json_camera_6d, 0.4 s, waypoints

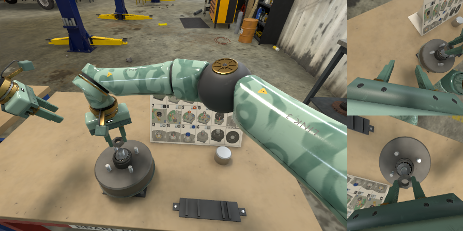R -181 79 520, 1 74 67, -90 30 -32, 32. L -380 -6 520, 38 42 83, 64 52 -56, 56. Base. Head -12 42. Camera 1425, 0 -74 -67
{"right": {"position": [-0.181, 0.079, 0.520], "rotation": [0.434, 0.599, -0.672, -0.901, 0.299, -0.315], "gripper": 0.032}, "left": {"position": [-0.380, -0.006, 0.520], "rotation": [0.664, -0.745, 0.068, 0.644, 0.522, -0.560], "gripper": 0.056}, "base": [0.000, 0.000, 0.000], "head": [-0.208, 0.735]}

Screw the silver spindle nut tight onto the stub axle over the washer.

{"right": {"position": [-0.175, 0.091, 0.512], "rotation": [0.434, 0.608, -0.665, -0.901, 0.296, -0.317], "gripper": 0.020}, "left": {"position": [-0.380, -0.006, 0.520], "rotation": [0.664, -0.745, 0.068, 0.644, 0.523, -0.559], "gripper": 0.056}, "base": [0.000, 0.000, 0.000], "head": [-0.207, 0.735]}
